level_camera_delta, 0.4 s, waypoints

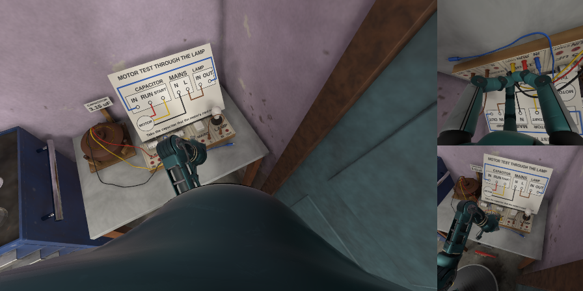R -102 716 386, -12 81 58, -89 -34 30, 0, tips 0 0 144, 10 6 150, -11 6 150. Camera 818, 0 87 49, 100 0 0

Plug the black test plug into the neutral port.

R531475538509544553508t500505497i475486481m525486482
